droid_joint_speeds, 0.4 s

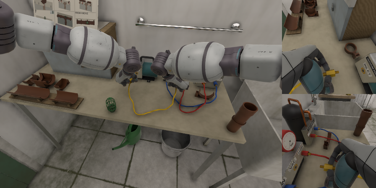R joints 122 12 -115 78 -111 90 -2, 868 -21 72, 46 10 -88, -12 -98 -17, 4, tips 21 39 133, 28 72 134, 9 56 78. L joints 131 39 -126 96 -110 69 -3, 840 260 70, 49 -27 -83, 16 -90 40, 5, tips 22 -39 133, 27 -72 133, 9 -56 79. Torso joints 417. Base. Head 16 43. Camera 223 22 593, 70 20 -69, 27 -96 0

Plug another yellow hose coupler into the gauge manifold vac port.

[0.00, 0.00, 0.00, 0.00, 0.00, 0.00, -0.01, 1.00, -0.002, -0.037, 0.023, -0.006, 0.032, 0.024, 0.000, 0.003, -0.008, 0.00, 0.00, 0.00, 0.00, 0.00, 0.00, 0.00, 1.00, 0.000, 0.000, 0.000, 0.000, 0.000, 0.000, 0.000, 0.000, 0.000, 0.000, 0.000, 0.000, 0.000, 0.00, 0.00]
